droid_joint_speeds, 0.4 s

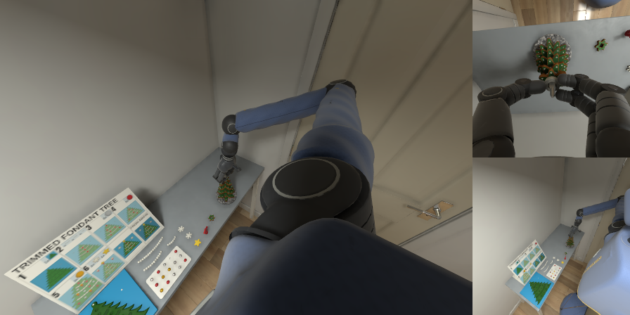R joints 60 88 -80 129 -67 -20 44, 494 -532 190, 18 -2 -98, 13 99 1, 16, tips 0 -20 159, 15 19 159, -15 19 161. Torso joints 897. Base. Head -55 43. Camera 101 -79 898, 42 -60 -68, -82 -57 0

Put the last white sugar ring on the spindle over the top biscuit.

[0.07, 0.02, 0.09, 0.08, -0.17, 0.07, 0.18, 0.83, 0.000, -0.031, 0.007, 0.000, 0.028, 0.005, 0.000, 0.030, 0.006, 0.000, 0.000, 0.000, 0.000, 0.00, 0.00]
